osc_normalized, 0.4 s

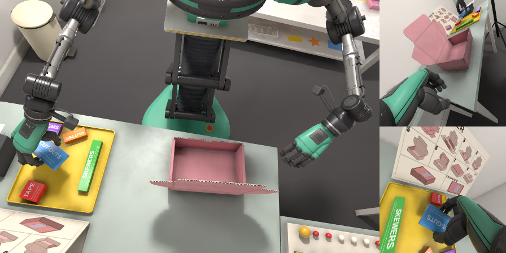R 487 -433 845, 1 -1 -100, 84 -54 1, 51, tips 15 12 124, 24 77 125, 6 78 125, -10 41 56, -22 41 51. L 416 296 851, 10 -10 -99, -64 76 -14, 26, tips 15 -26 125, 21 -68 125, 4 -67 126, -12 -67 121, -27 -70 109. Base. Camera 680 -75 1524, -43 7 -90, -6 99 10

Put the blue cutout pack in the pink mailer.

[-0.005, 0.035, 0.027, 0.000, 0.000, 0.000, 0.25, 0.000, 0.000, 0.000, 0.000, 0.000, 0.000, 0.000, 0.000, 0.000, 0.002, 0.011, -0.004, 0.000, 0.000, 0.000, 0.000, 0.000, 0.000, 0.000, 0.000, 0.000, 0.46, 0.000, 0.000, 0.000, 0.000, 0.000, 0.000, 0.000, 0.000, 0.000, 0.000, 0.000, 0.000, 0.000, 0.000, 0.000, 0.000, 0.000, 0.000]
